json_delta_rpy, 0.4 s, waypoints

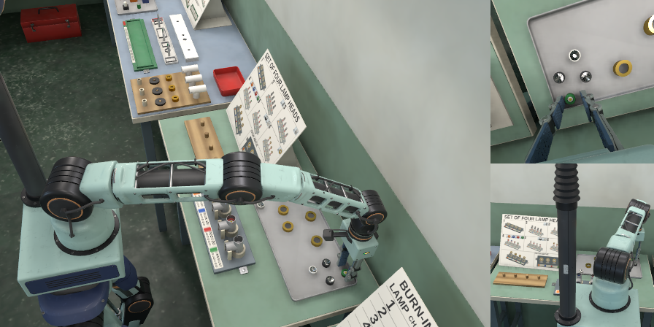R 692 -126 31, -1 0 -100, -4 100 0, 40. Base. Camera 203 -697 1182, 20 65 -73, 97 -25 4

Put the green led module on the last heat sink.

{"arm": {"position": {"x": 0.2, "y": -0.1, "z": 0.4}, "rotation": {"roll": 0.0, "pitch": 0.0, "yaw": -0.1}, "grip": 0.10}}
